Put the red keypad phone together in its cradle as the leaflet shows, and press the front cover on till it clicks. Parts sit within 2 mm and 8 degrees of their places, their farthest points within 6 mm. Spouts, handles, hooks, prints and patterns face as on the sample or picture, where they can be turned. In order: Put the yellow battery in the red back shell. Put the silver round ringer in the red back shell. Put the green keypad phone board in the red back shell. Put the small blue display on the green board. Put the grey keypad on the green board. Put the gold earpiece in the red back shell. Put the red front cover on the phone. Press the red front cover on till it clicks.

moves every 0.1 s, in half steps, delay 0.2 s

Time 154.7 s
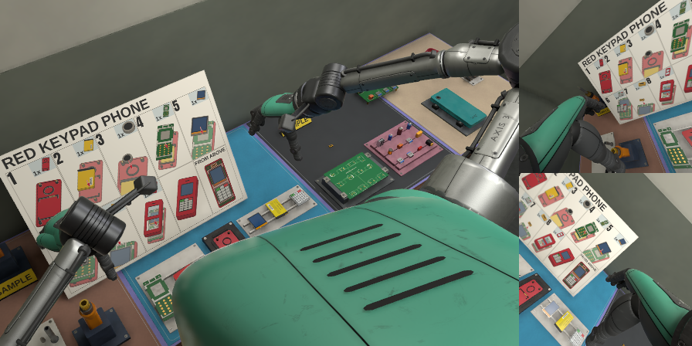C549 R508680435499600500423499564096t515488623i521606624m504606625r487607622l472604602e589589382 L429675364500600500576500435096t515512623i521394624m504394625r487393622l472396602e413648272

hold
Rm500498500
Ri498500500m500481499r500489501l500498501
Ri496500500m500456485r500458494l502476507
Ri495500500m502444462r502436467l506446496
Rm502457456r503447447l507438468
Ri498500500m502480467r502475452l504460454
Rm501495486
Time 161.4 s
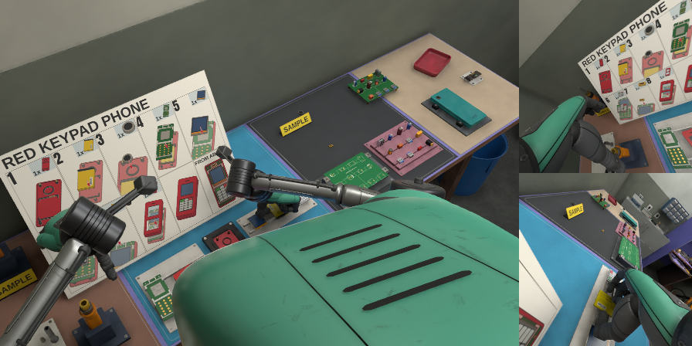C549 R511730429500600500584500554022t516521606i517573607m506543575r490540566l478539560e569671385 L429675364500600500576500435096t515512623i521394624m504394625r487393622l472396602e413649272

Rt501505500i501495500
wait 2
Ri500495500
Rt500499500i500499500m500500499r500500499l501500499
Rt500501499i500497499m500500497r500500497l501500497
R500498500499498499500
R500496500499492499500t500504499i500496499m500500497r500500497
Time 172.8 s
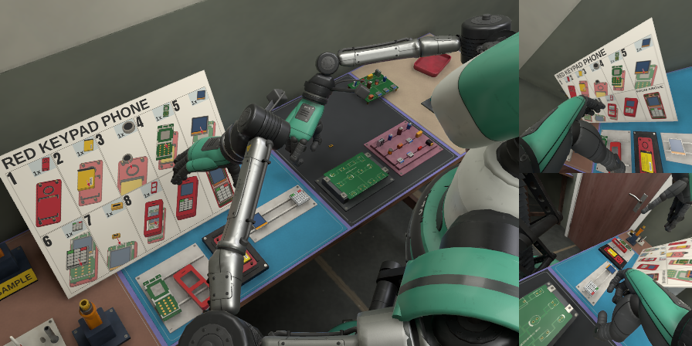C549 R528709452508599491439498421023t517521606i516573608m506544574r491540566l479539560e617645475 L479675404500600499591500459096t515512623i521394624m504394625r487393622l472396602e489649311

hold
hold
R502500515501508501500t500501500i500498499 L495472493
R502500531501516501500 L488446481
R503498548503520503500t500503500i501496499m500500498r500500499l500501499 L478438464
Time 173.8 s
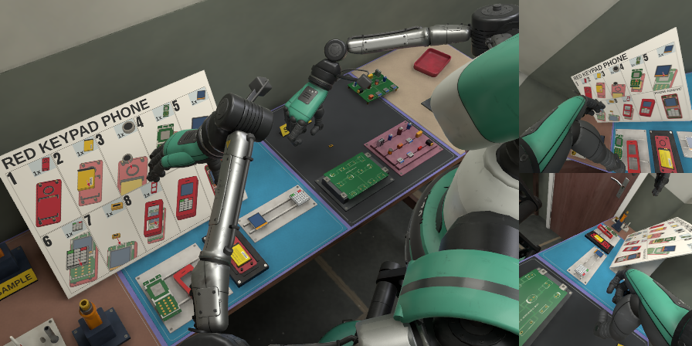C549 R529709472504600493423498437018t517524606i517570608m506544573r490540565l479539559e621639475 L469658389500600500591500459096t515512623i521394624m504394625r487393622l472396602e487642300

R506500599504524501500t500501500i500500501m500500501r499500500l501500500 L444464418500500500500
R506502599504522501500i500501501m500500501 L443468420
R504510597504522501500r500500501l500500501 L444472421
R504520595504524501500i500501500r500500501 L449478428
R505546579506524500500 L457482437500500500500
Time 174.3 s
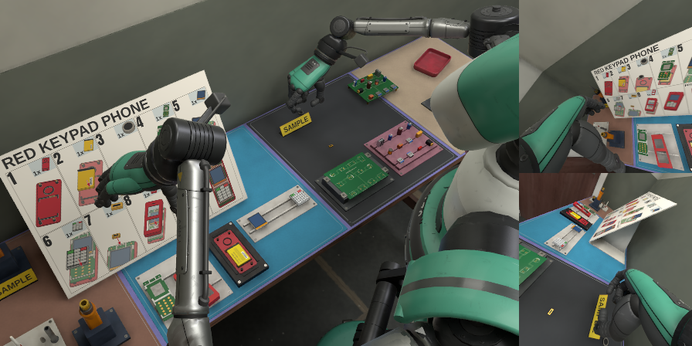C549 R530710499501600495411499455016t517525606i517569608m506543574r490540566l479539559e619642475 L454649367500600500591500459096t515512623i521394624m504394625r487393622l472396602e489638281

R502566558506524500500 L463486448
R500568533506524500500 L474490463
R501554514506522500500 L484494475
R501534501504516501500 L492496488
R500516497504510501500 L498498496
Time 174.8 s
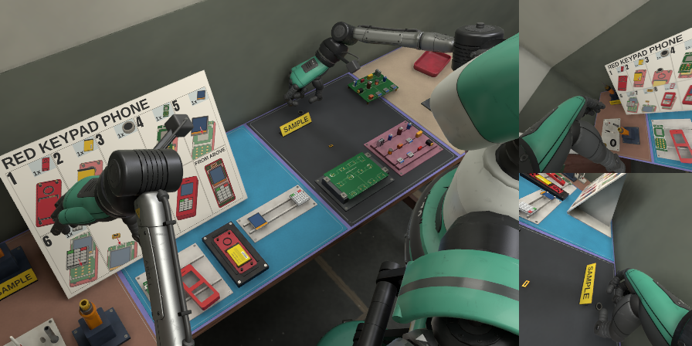C549 R531725513500600498403500476017t517525606i517569608m506544574r490540566l478539559e615650473 L445646355500600500591500459096t515512623i521394624m504394625r487393622l472396602e493636273

hold
hold
R500500500
hold
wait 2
R499502501t501505500i501495500
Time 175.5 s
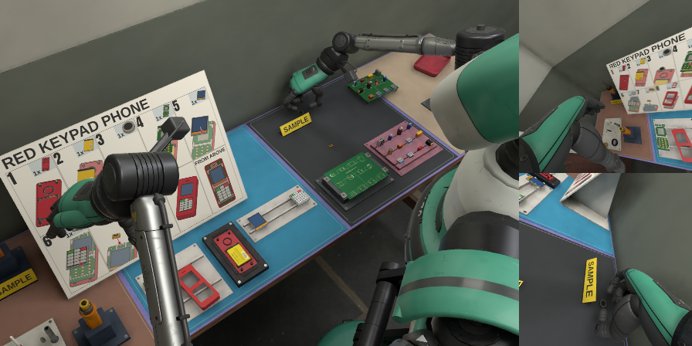C549 R531727513500600500402500480017t517525606i517569608m506544574r490540566l478539559e616650473 L445645354500600500591500459096t515512623i521394624m504394625r487393622l472396602e493636272

R496506502
R495508503i501495500
R495508503i500498500
R496508502
R496510502t500498500i500498499m500500499r500500499
R496510502500502500500t500499500i500499500m500500499r501500500
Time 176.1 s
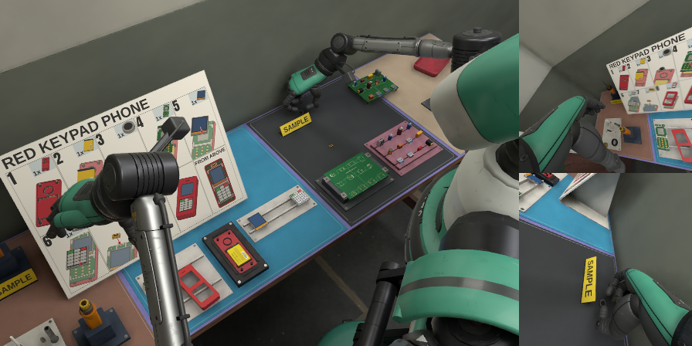C549 R530729514500600500402500480009t518530606i518564608m506544574r490540566l478539559e614652473 L445646354500600500591500459096t515512623i521394624m504394625r487393622l472396602e493636272

R497510500i500498499r500500499
R499508501t500503499i500497499m500500498r500501498l501500498
R499506501t500501500i500501500m500500501r499500500l501500500
R500504500r500500501l500500501
R501504499t500500501i500502501
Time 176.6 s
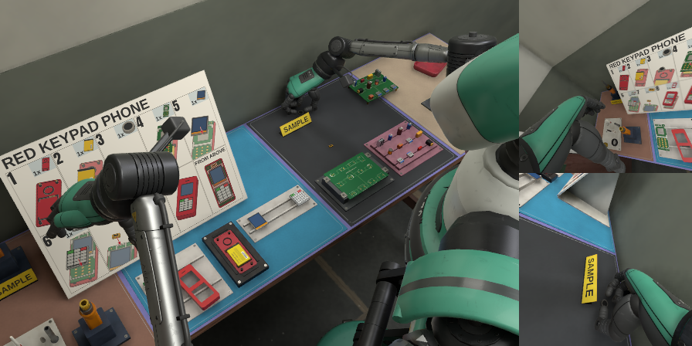C549 R529731514500600500402500481007t518530606i518562607m506543573r490540565l479539558e612654472 L445645354500600500591500459096t515512623i521394624m504394625r487393622l472396602e493636272

R501504499
R500504500
R500500500
hold
hold
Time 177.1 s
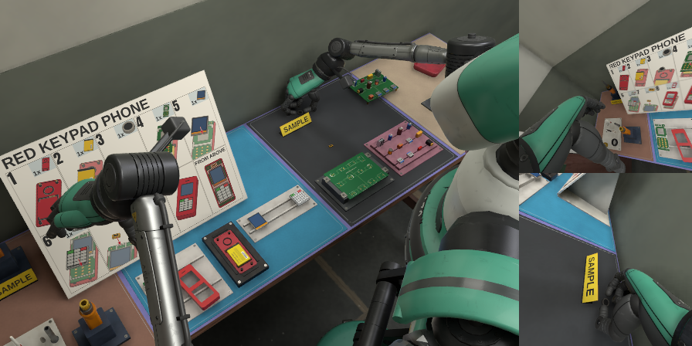C549 R529732514500600500402500481008t518530607i518564608m506543574r490540566l478539560e612655472 L445645354500600500591500459096t515512623i521394624m504394625r487393622l472396602e493636272

hold
Ri499500501
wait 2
R500498500
R500496500i499501500
hold
Ri500500499
hold
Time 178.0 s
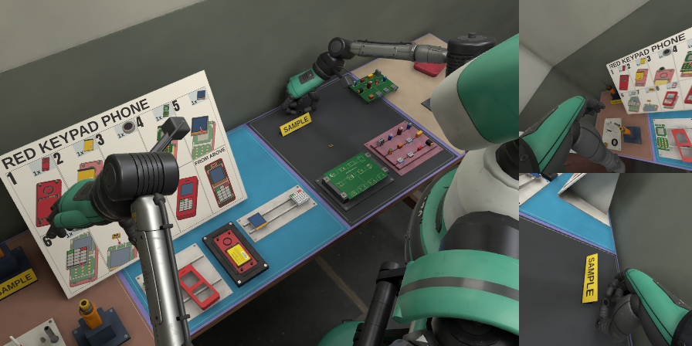C549 R529732514500600500402500481008t518530607i518564608m506543574r490540566l478539560e612654472 L445646354500600500591500459096t515512623i521394624m504394625r487393622l472396602e493636272

hold
Rt500505500i501496500
Ri501495500
R501500499
Ri500495500
Rt500498499i500499499
R500500500t500501498i500497498m500500498r500500498l501500498
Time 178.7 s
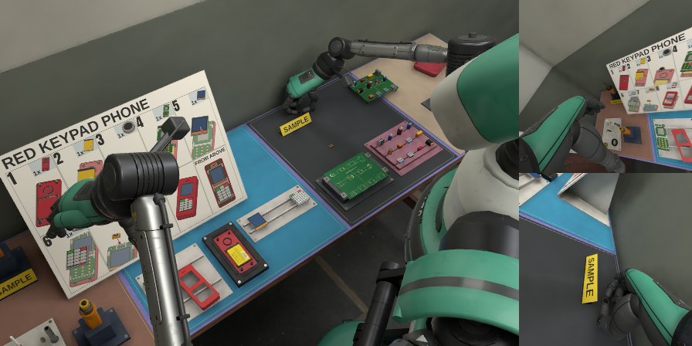C549 R529731514500600500402500481002t517534607i518560608m506543574r490540566l478539560e612654472 L445645354500600500591500459096t515512623i521394624m504394625r487393622l472396602e493636272

R500498500m500500497r500500497
R500490500500498500500t500503499i500496499m500500497l501500497
R500478500503496500500m500500497r500500497l501500497
R498462496504494501500i501496499m500500497r500500497
R495450485504492501500t501504498i501496498m500500497r500500497l500500498
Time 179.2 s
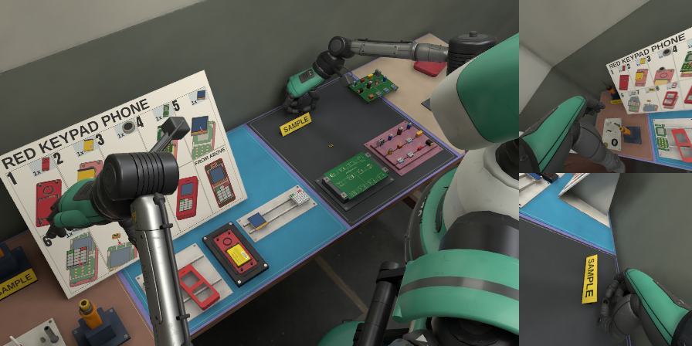C549 R529729514500600501402500480003t517533607i518559608m506544571r490540563l479539557e613653472 L445646354500600500591500459096t515512623i521394624m504394625r487393622l472396602e493636272

R487442470504490501500m500500497r500500497l500500498
R479444449504490501500m500500497l500500498
R467458423504492501500
R461476406504492501500m500501498r500501498l500501498
R457490400503492503500
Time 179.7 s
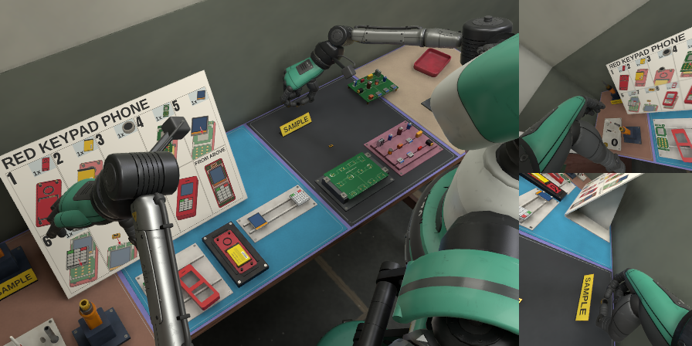C549 R524716503499600506404500472003t518533607i519558608m506544566r490540559l479539554e619644474 L445645354500600500591500459096t515512623i521394624m504394625r487393622l472396602e493636273

R456498399503490503500
R454500398503490503500m500500499r499502499l500501499
R457498398503492503500
R457498398504492501500
R457500398504490501500e467532495
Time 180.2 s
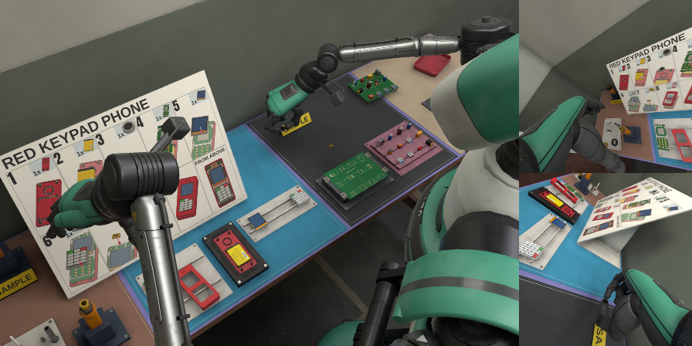C549 R512715475496600509407500464003t518533607i519558608m506544565r490542557l478541552e617647474 L445646354500600500591500459096t515512623i521394624m504394625r487393622l472396602e493636273

R456498399504490504500
R456498399504492504500
R457498398503492503500
R457498398504492501500
R457498398506490502500
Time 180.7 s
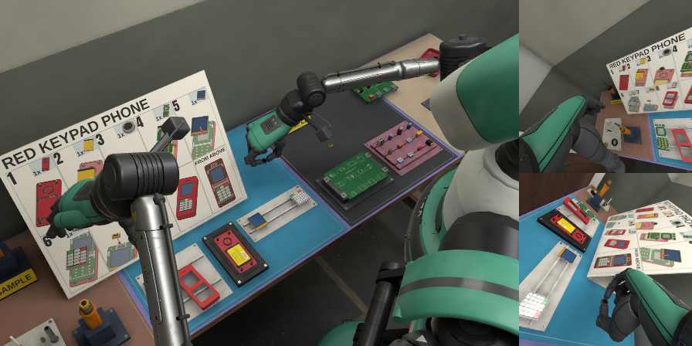C549 R501715448494599513410500456003t518533607i519558608m506544565r490542557l478541552e606658471 L445645354500600500591500459096t515512623i521394624m504394625r487393622l472396602e493636273

R456498399504490504500
R457500398503492503500
R459502399503492503500
R459510399504490504500
R464522411504490504500
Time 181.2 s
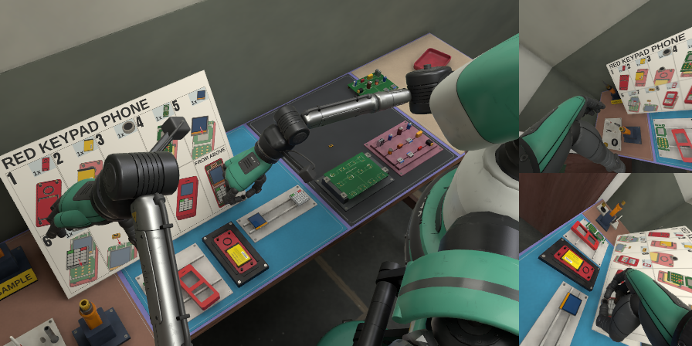C549 R489715420491598516414500449003t518533607i519558608m506544565r490542557l478541552e589671461 L445645354500600500591500459096t515512623i521394624m504394625r487393622l472396602e493636273

R475536438504492504500
R485540465504492504500
R495532485503492503500
R501520496501494501500
hold
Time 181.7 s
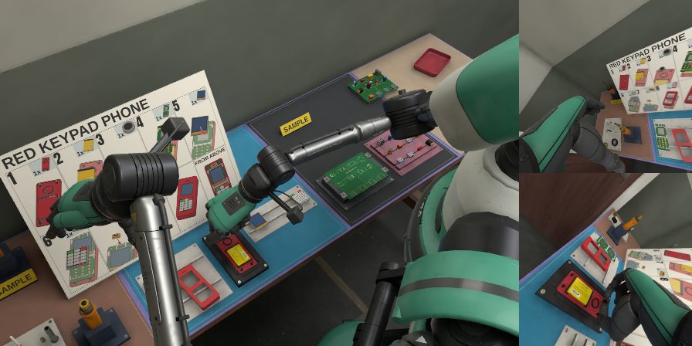C549 R482724405487597519418500442003t518533607i519558608m506544565r490542557l478541552e581677452 L445646354500600500591500459096t515512623i521394624m504394625r487393622l472396602e493636273

R500502500
hold
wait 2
R501500501
R504506501499500501500
R504510501
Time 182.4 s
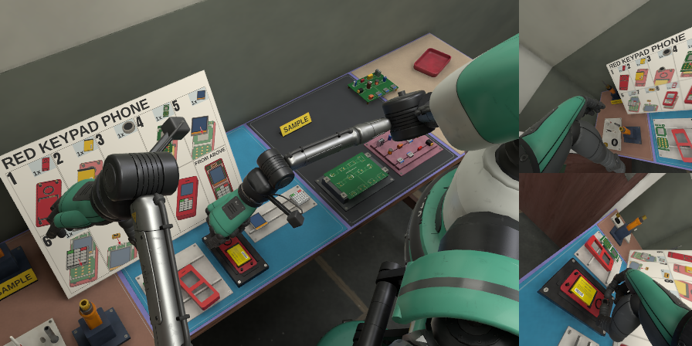C549 R482725405486597519419500441003t518533607i519558608m506544565r490542557l478541552e581677452 L445646354500600500591500459096t515512623i521394624m504394625r487393622l472396602e493636273

R503510503499502501500
R500508503
R499506501
R497504500
R496504502
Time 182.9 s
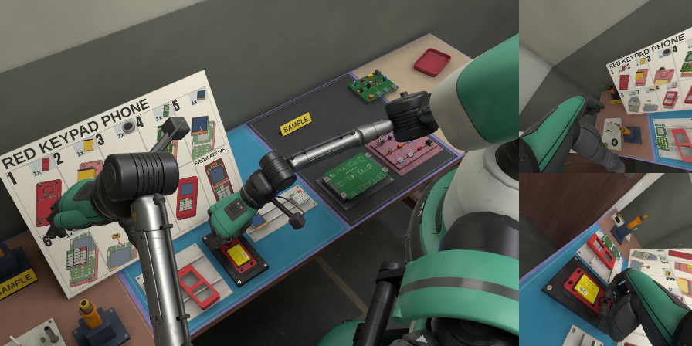C549 R483727406486597518418499442003t518533607i519558608m506544565r490542557l478541552e582678452 L445645354500600500591500459096t515512623i521394624m504394625r487393622l472396602e493636273

R496504502
R496504502
R500500500
hold
hold
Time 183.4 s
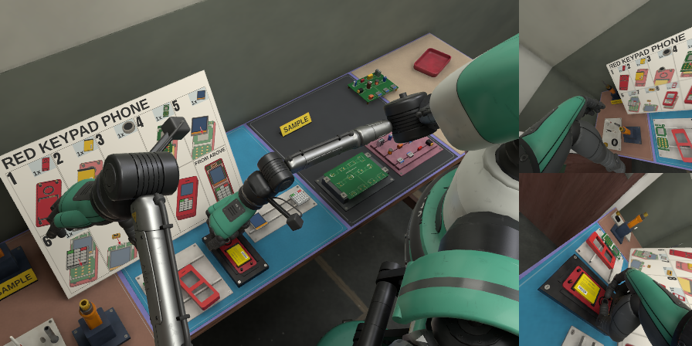C549 R482728406485597518418499442003t518533606i519558608m506544565r490542557l478541552e582678452 L445645354500600500591500459096t515512623i521394624m504394625r487393622l472396602e493636273

hold
Rt499504498i501495498
hold
hold
R501498499
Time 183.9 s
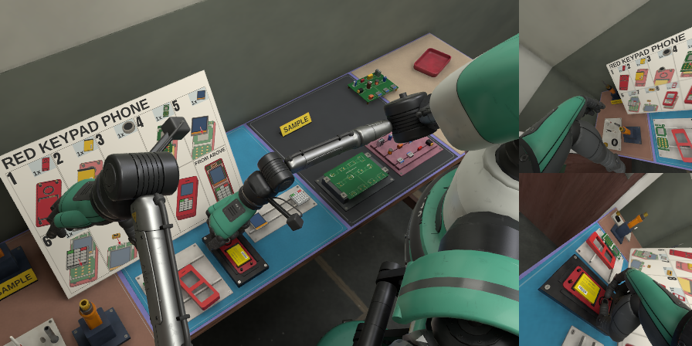C549 R482728406486597518418499442003t518533607i519558608m506544565r490542557l478541552e582678452 L445645354500600500591500459096t515512623i521394624m504394625r487393622l472396602e493636273

R503498497
R503500497491500495500
R501500499482500487500
R499502501476498484500
R497504503473498482500
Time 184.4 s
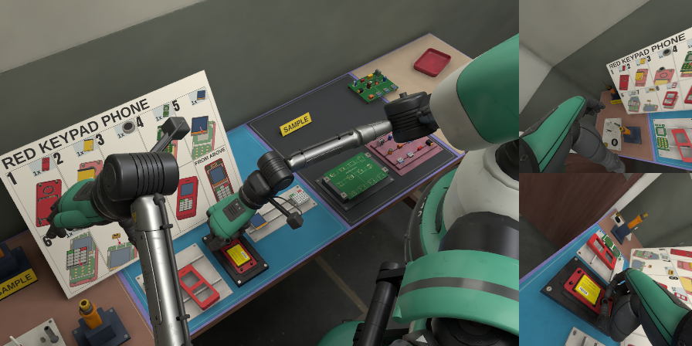C549 R483728405490599512418499442003t517533607i519558608m506544565r490542557l478541552e581677452 L445645354500600500591500459096t515512623i521394624m504394625r487393622l472396602e493636273

R499502504479500484500
R499502504
hold
hold
hold
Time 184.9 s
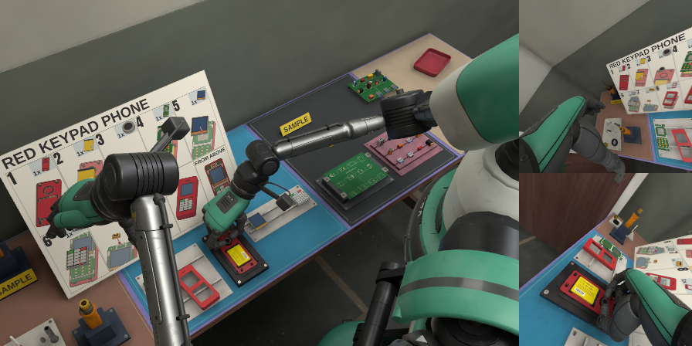C549 R483729406500600498419499442003t517533607i519558608m506544565r490542557l478541552e579676452 L445645354500600500591500459096t515512623i521394624m504394625r487393622l472396602e493636273

R500500500t501503499i500496498
R500498500t500502499i500498499
R500494500t500499500i500501500
R499486499499500501500
R492476488499502501500t500498500i500502500
R484470475500502503500t500495501i499507500m500499503r500500502l500499502
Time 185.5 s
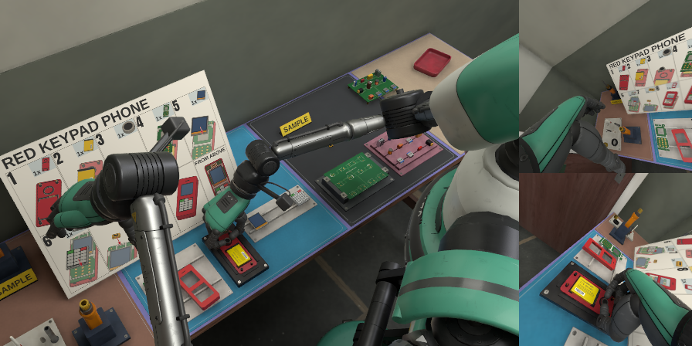C549 R483728405500600498419499442003t517533606i519559608m506544565r490542557l478541552e579676453 L445646354500600500591500459096t515512623i521394624m504394625r487393622l472396602e493636273

R469474454500502503500t499489500i498512500m500500506l501498503
R458482433t499487500i498514499m500499507r500498506l501498505
R453490423499502501500t499492500m500500506l500500503
R450494424500502503500t500496500i499505500m500500504r500500504l500500503
R450500424500502503500r500500502l500500503
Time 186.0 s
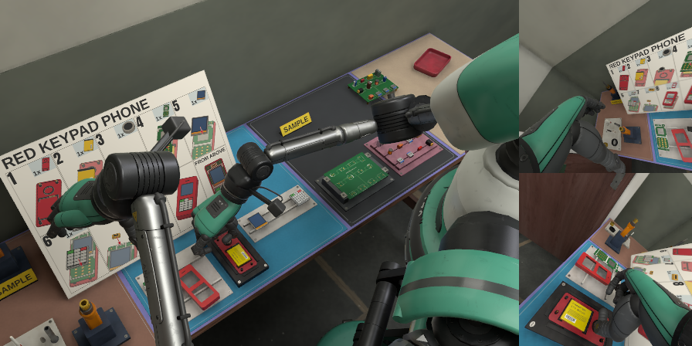C549 R475722394498600498418497443022t516521607i517572608m506543571r490541561l479539556e569677445 L445645354500600500591500459096t515512623i521394624m504394625r487393622l472396602e493636273

R453502426500502503500r500500502l500500502
R464506441m500500501l501500502
R476508460499502504500r500500502
R489508479
R498508493
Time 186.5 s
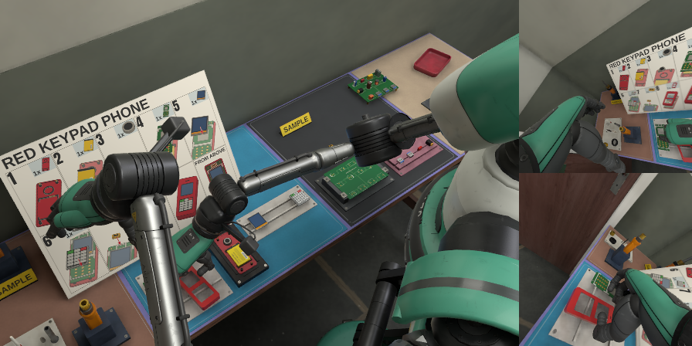C549 R463723376497600498417496445025t516519607i516575608m506544574r490541565l478539559e558677431 L445646354500600500591500459096t515512623i521394624m504394625r487393622l472396602e493636273

hold
hold
hold
R501502501
R503506503
